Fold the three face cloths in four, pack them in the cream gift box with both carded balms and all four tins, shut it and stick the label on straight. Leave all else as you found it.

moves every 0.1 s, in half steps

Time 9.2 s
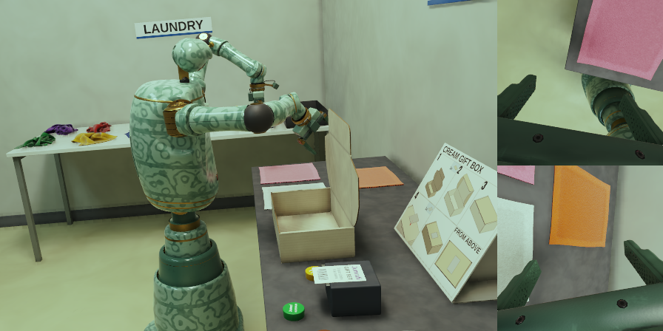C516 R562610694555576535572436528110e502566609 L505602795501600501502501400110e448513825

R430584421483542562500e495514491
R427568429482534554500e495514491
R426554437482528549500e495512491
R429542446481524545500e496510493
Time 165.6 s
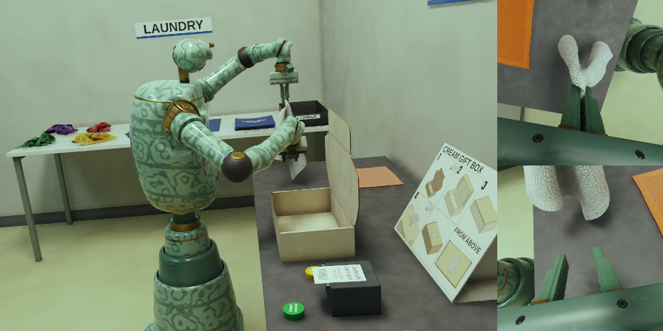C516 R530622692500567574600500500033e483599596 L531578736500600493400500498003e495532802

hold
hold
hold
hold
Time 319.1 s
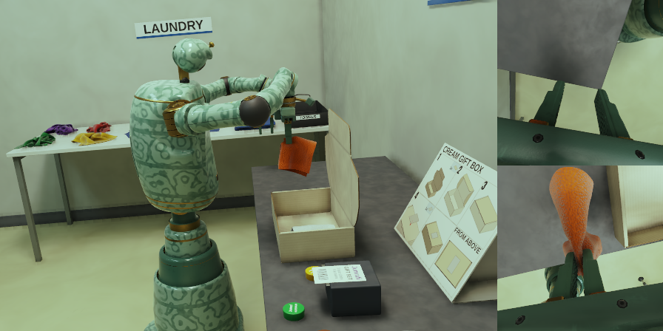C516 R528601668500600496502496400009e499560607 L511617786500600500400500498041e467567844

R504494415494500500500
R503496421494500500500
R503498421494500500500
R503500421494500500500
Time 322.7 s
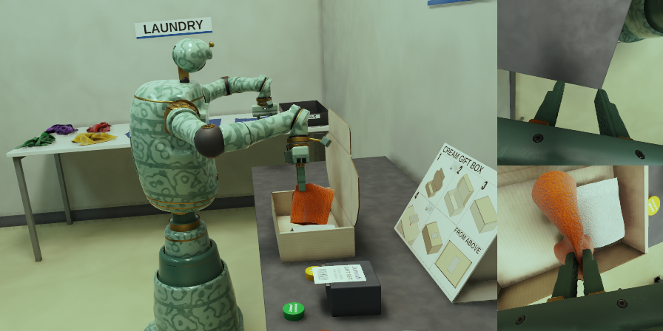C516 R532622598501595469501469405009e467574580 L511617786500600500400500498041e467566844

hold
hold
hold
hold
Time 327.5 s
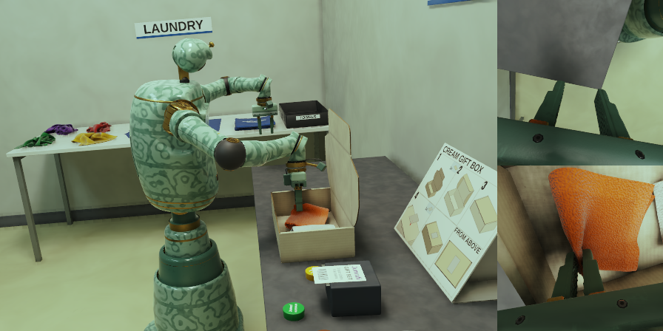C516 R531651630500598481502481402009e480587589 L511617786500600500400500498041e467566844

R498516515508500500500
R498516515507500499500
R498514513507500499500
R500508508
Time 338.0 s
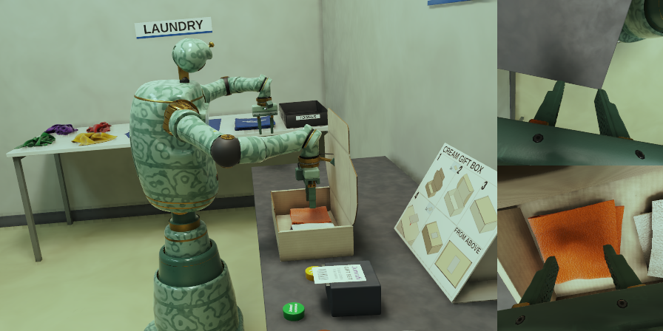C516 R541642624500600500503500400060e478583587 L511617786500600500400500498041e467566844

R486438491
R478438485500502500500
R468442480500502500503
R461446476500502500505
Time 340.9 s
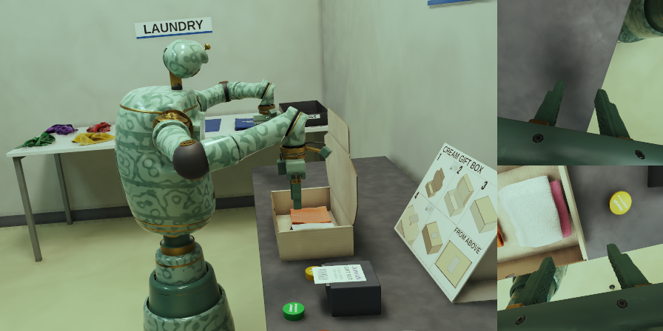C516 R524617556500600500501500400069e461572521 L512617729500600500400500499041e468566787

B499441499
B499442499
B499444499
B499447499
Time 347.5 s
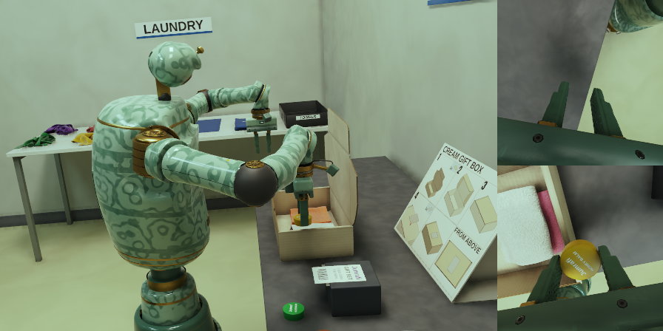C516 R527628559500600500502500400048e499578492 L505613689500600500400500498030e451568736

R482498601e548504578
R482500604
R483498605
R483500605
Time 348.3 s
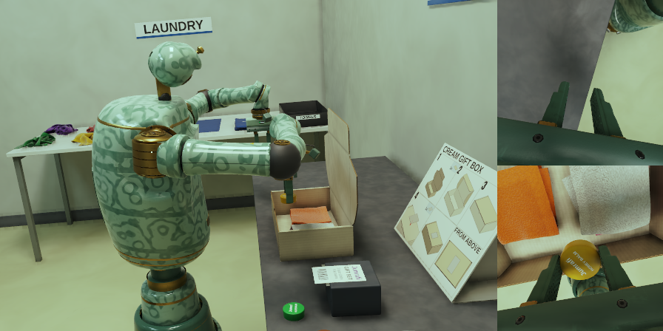C516 R521628602500600499502499400048e514577529 L505613689500600500400500498030e451568736

R487504577
R490508572
R492520565
R492532559e492530556
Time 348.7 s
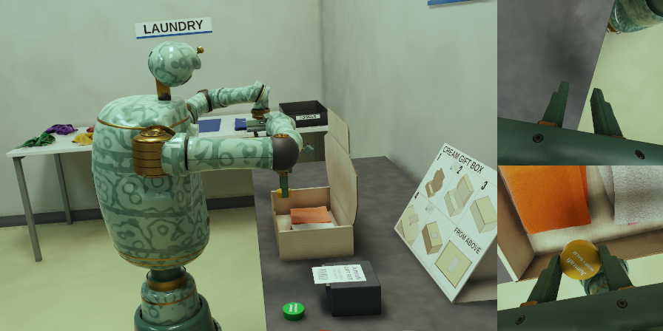C516 R518631617500600500502500400048e514577545 L505613689500600500400500498030e451568736

R492542553e489536553
R494542546e488534546
R496526528e492520529
R498510510e497508511
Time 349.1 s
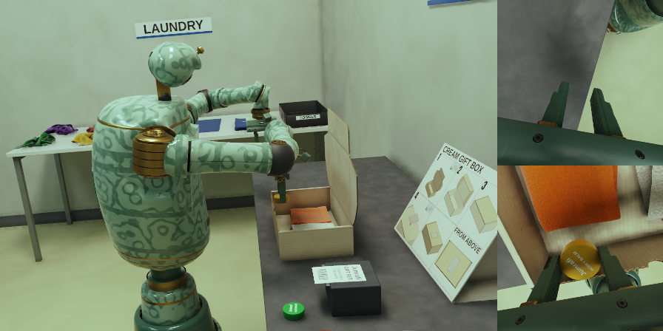C516 R517638627500600500502500400048e512583554 L505613689500600500400500498030e451568736

Re500504500
hold
hold
R500514500
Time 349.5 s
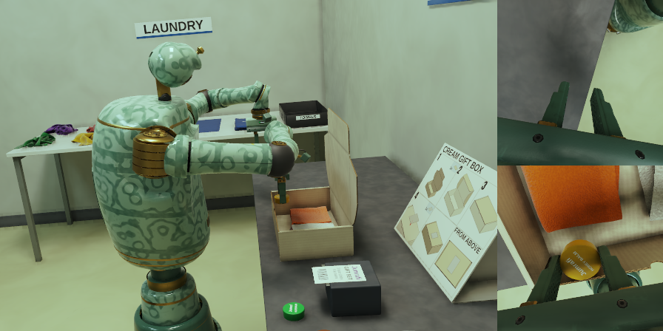C516 R517638627500600500502500400048e512584554 L505613689500600500400500498030e451568736

R499530499
R497542500
R497546500
R497548500500502500500
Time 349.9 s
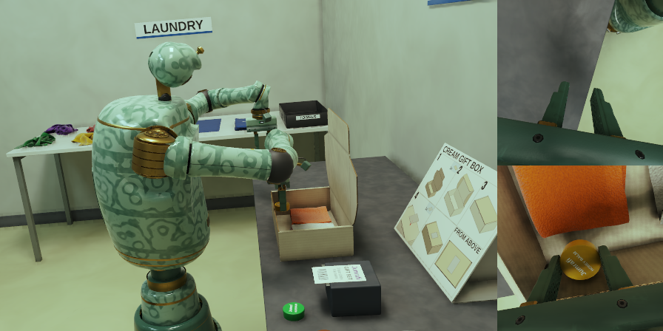C516 R517647627500600500502500400048e511589554 L505613689500600500400500498030e451568736

R499548499
R499542499
R499536499
R500522500
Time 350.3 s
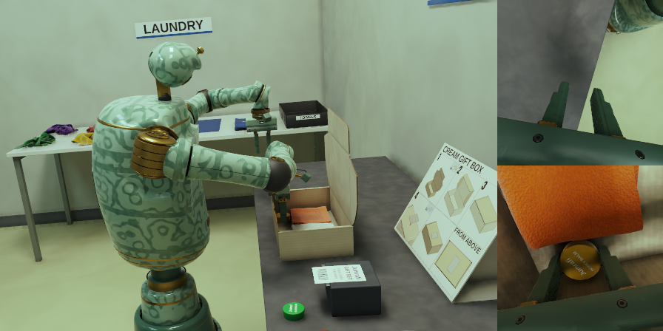C516 R517656627500600500501500400048e509595555 L505613689500600500400500498030e451568736

hold
hold
hold
R501498499
R504498499
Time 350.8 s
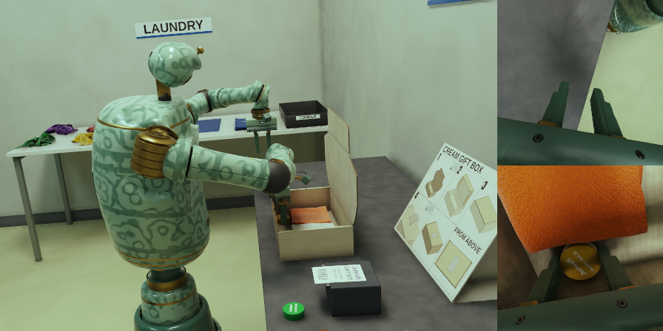C516 R517657627500600500501500400048e509596555 L505613689500600500400500498030e451568736

R507500499
R510500499
R507500499499498499500
hold
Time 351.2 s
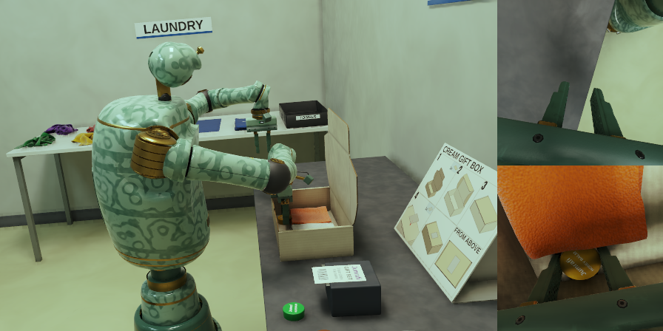C516 R519657627500600500502500400048e509596555 L505613689500600500400500498030e451568736

R500500500
hold
hold
R500500500503502500500
R500502500
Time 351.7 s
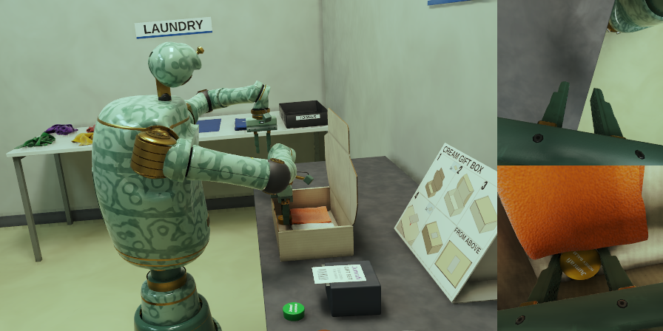C516 R519657627500600500502500400048e509596555 L505613689500600500400500498030e451568736

hold
hold
R500504500500500500510
hold
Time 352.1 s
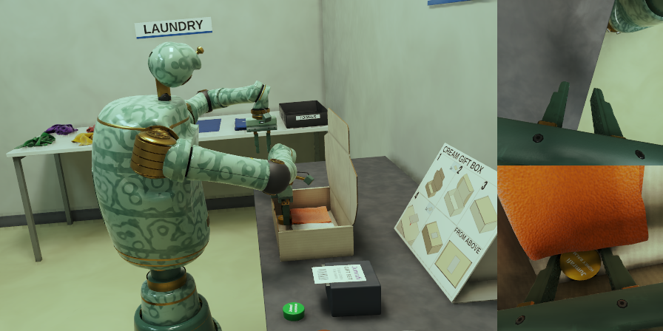C516 R519658627500600500501500400058e509596555 L505613689500600500400500498030e451568736

hold
R497498500
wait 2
R500500500
hold
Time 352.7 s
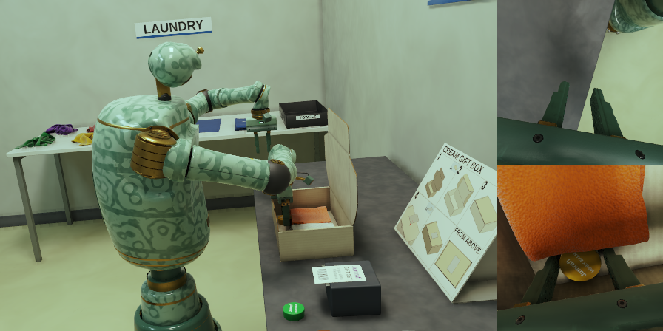C516 R519658627500600500501500400058e509596555 L505613689500600500400500498030e451568736

hold
hold
R499476499
R499452499
R500436500499500501500
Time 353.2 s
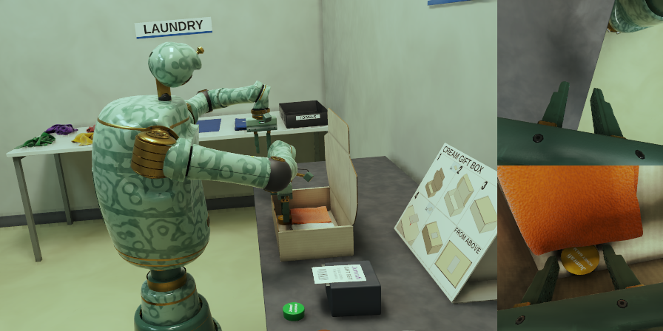C516 R519653627500600501501501400058e510593554 L505613689500600500400500498030e451568736

R499430499499498501506e510460499
R502426493
R505428485500500500510
R506436480
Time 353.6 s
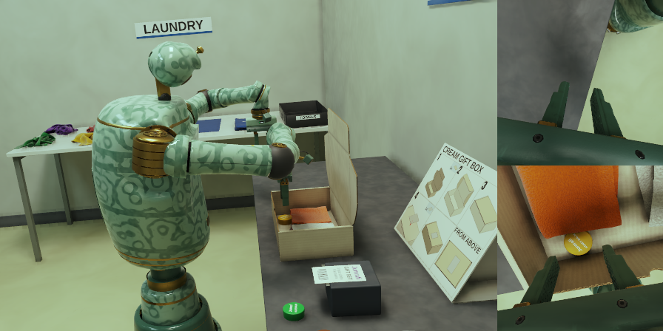C516 R519638625500600500502500400058e512584552 L505613689500600500400500498030e451568736

R508448479
R505468487
hold
hold
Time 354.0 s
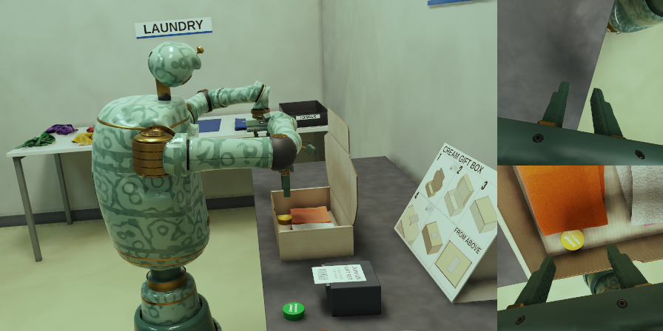C516 R520631623500600500502500400068e513578550 L505613689500600500400500498030e451568736

R499500499
R499500499
hold
hold
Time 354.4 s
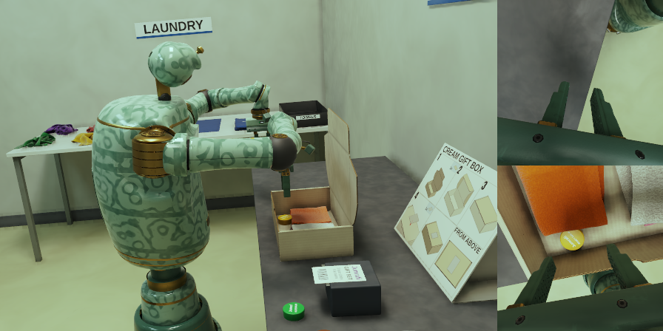C516 R520631622500600500502500400068e513578550 L505613689500600500400500498030e451568736

R498500474
R497500446e506504448
R496498430e504506434
R497498429
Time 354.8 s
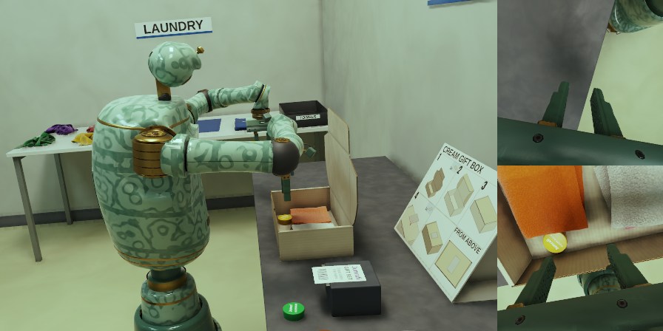C516 R520631612500600501502501400068e514579541 L505613689500600500400500498030e451568736

R496500428
R495502426
R495500421
R494498416e486502420
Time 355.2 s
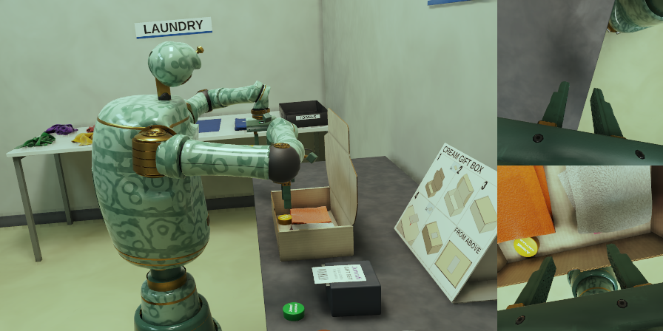C516 R519631596500600501502501400068e513578525 L505613689500600500400500498030e450568736

R495498412e481506420
R495500409e474504415
R496500404e467500411
R494500402e460502412
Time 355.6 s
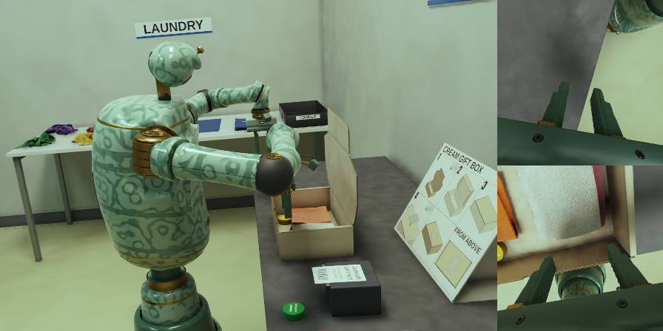C516 R518631576500600501502501400068e507579506 L505613689500600499400500498030e451568736

R496500398e451502412
R496498395e443500411
R495500394
R493500392
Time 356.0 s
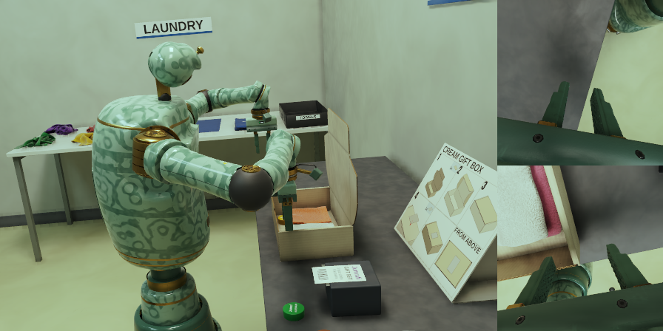C516 R517631554500600501502501400068e495580487 L505613689500600499400500498030e451568736

R493500389
R495500388
R496502387
R496504387
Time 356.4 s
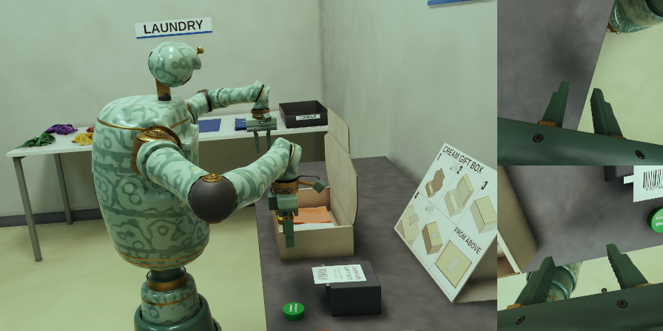C516 R516631530500600501502501400068e477578472 L505613689500600500400500498030e451568736

R496506389
R494506396
R495508406
R496510416499500501500
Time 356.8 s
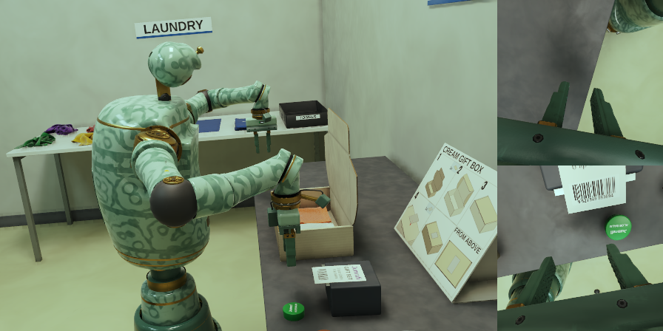C516 R515633509500600500502500400068e459576464 L505613689500600500400500498030e451568736

R497512429
R498512439
R498514450
R499520460
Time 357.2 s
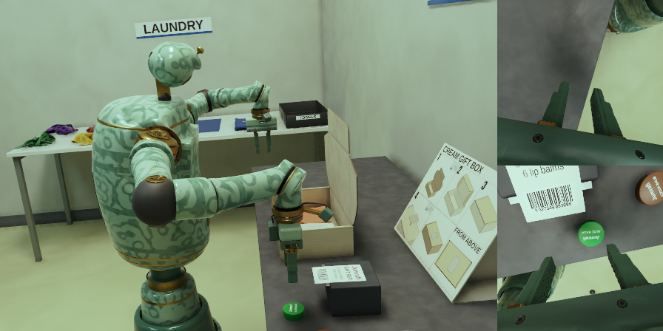C516 R515636497500600500502500400068e452574462 L505613689500600500400500498030e451568736

R501540469
R501554477
R499540487
hold
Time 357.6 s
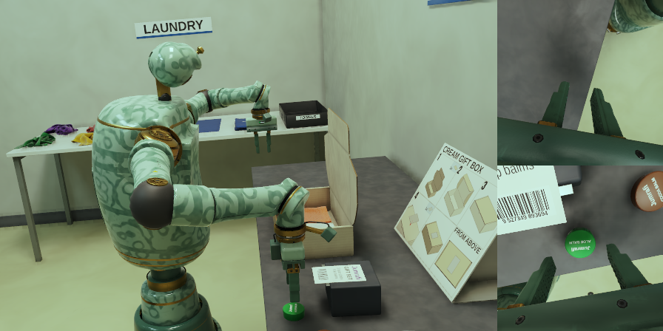C516 R515645493500600500502500400068e451575461 L505613689500600500400500498030e451568736

hold
hold
R501516501
R500534500
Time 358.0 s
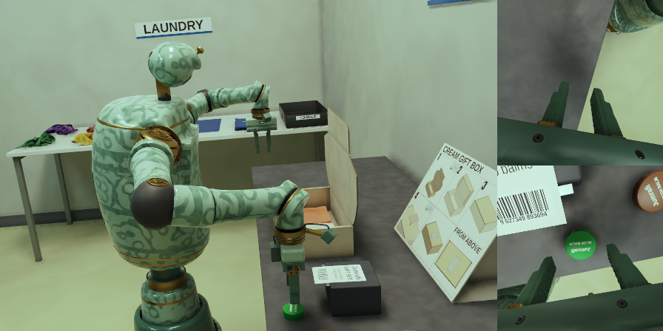C516 R515647493500600500502500400068e451575461 L505613689500600500400500498030e451568736

R500542500
R500540500500502500500
R500540500
R499538501
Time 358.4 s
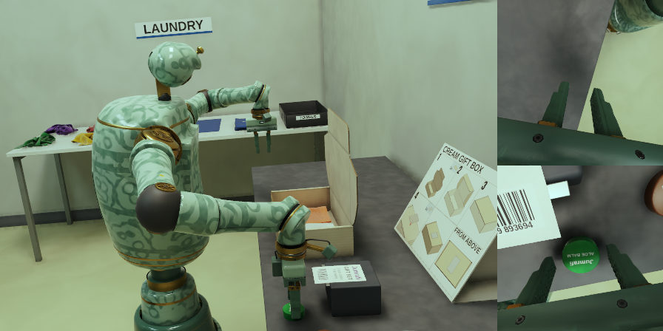C516 R515656493500600500501500400068e453578462 L505613689500600500400500498030e451568736

R499524501
hold
R500500500
hold
R500500500501500499495
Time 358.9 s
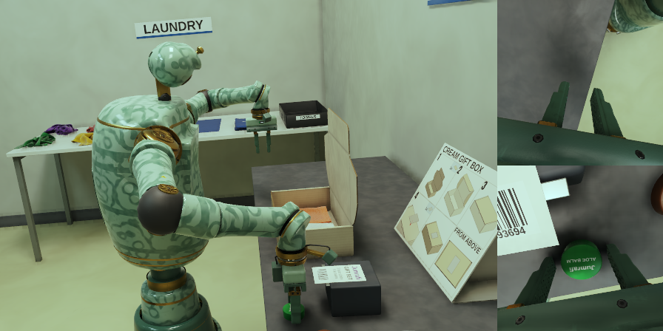C516 R515658493500600500501500400068e453579462 L505613689500600500400500498030e451568736

hold
R499498499500500500500
R500498500500500500495
hold
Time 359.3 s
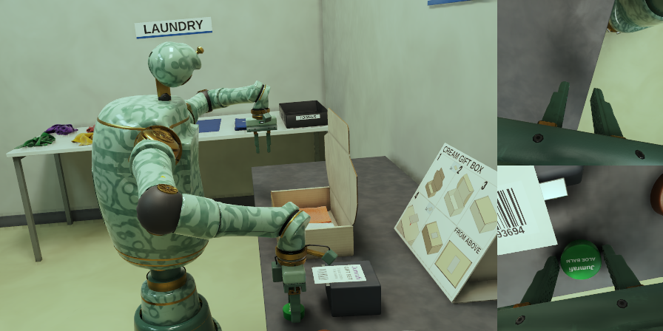C516 R515658493500600500501500400058e453579462 L505613689500600500400500498030e451568736

R499500501500500500495
hold
R499498499500500500495
R500498500
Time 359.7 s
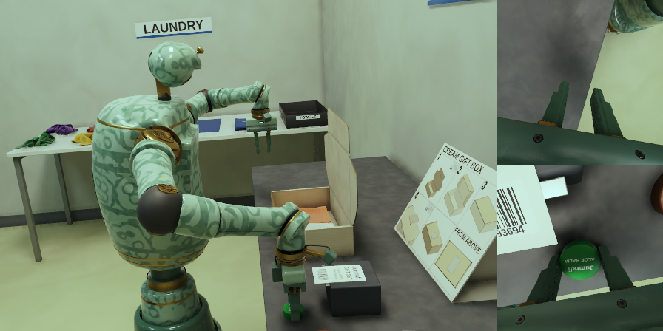C516 R515658493500600500501500400049e453579462 L505613689500600500400500498030e451568736

R500498500500500500495
hold
R500500500500500500495
R500500500500500500504
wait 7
R497468500
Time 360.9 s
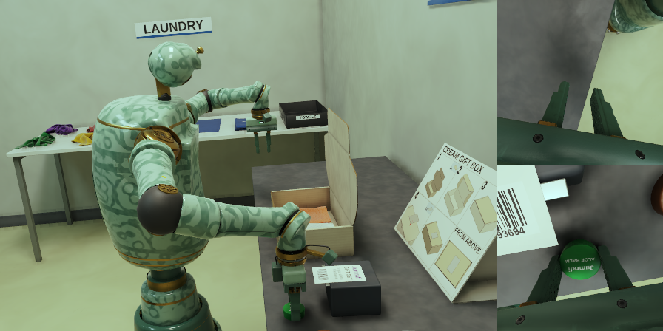C516 R515658493500600500501500400048e453579462 L505613689500600500400500498030e451568736

R499440501
R498430504
R497434506499498501500
R498440513
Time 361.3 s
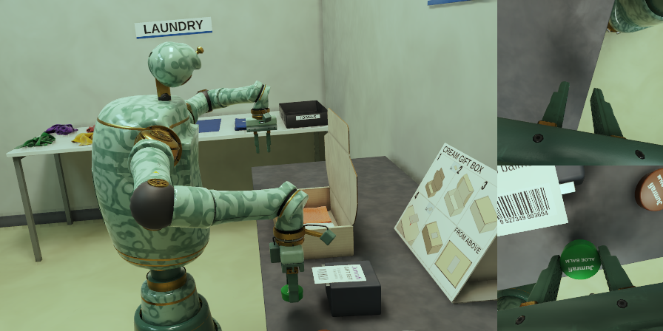C516 R514645494500600500502500400048e451575461 L505613689500600500400500498030e451568736

R500446524500500500500
R502450547
R503454568
R503464586
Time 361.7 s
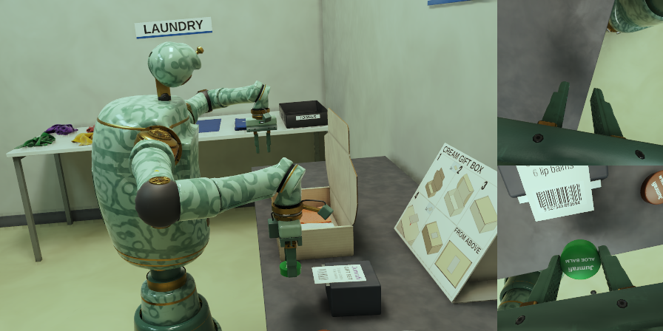C516 R515634503500600500502500400048e454575462 L505613689500600500400500498030e451568736

R502476593
R502488596e570508526
R502496593e572508531
R503498598
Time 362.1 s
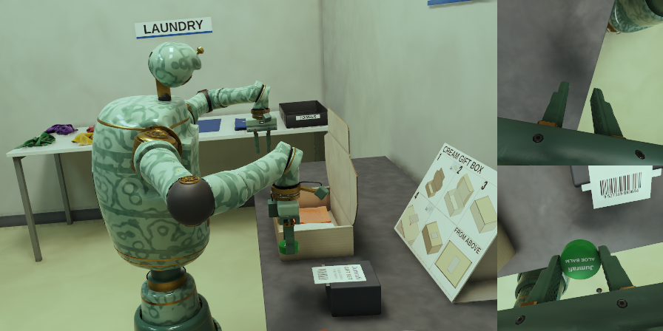C516 R516631523500600500502500400048e469577467 L505613689500600500400500498030e451568736

R501500602
R500500606
R500498609
R501498610
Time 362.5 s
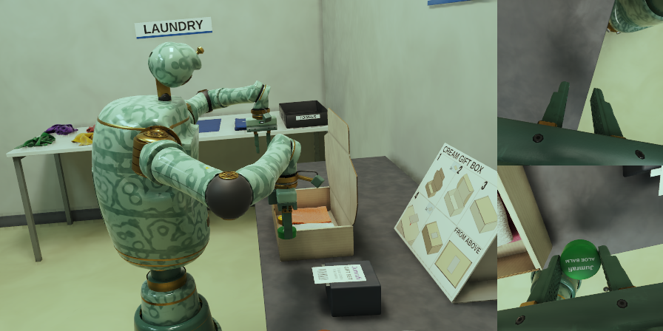C516 R516631545500600500502500400048e486579479 L505613689500600500400500498030e451568736

R503500609501500499500
R503500606
R501498602e560504586
R499498596e550504584
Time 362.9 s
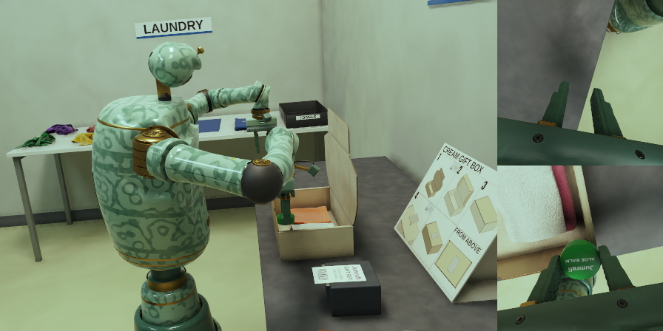C516 R517631568500600500502500400048e502579497 L505613689500600500400500498030e451568736

R500500592e543502585
R501500586e535500579
R501498581e528500578
R501498575e523500572
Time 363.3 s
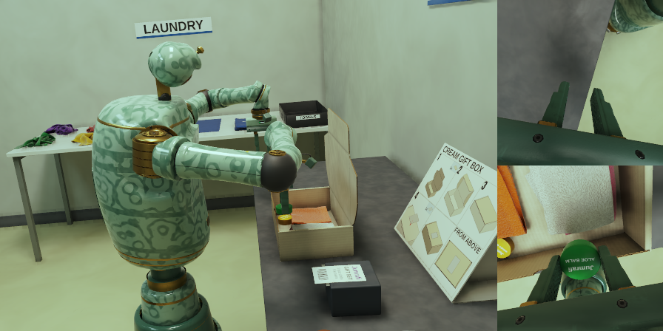C516 R517631586500600500502500400048e510579514 L505613689500600500400500498030e451568736

R500502568e517502566
R500510562e512508560
R500518557e506514557
R499532552e503526554
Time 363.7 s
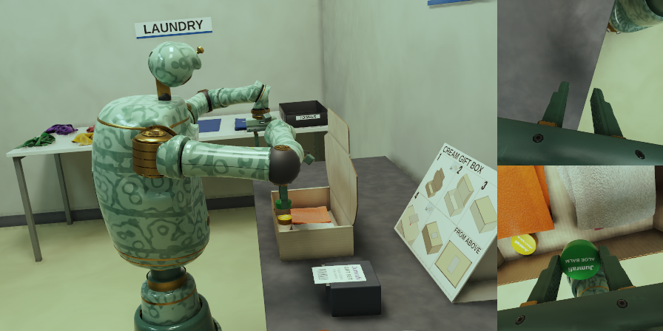C516 R517633600499600500502500400048e513580527 L505613689500600500400500498030e451568736

R498538548e499532547
R499526531
R501508510
hold
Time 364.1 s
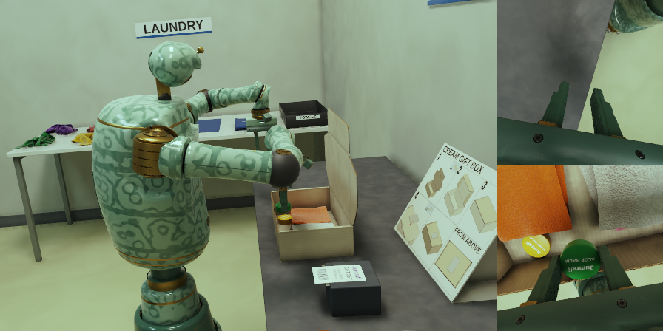C516 R517638607500600500502500400048e513585534 L505613689500600500400500498030e451568736

hold
R497512500499500499500
R499524501
R499534501
